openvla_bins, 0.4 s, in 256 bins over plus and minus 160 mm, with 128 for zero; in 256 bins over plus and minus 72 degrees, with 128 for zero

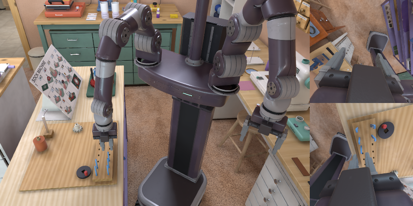R -205 189 1036, -3 78 63, -99 4 -10, 24. L 343 132 794, -3 78 62, -85 -35 40, 94. Base. Camera 1738, 3 -79 -62

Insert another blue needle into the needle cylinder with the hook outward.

128 133 132 128 128 128 66 128 128 128 128 128 128 255 128 128 128
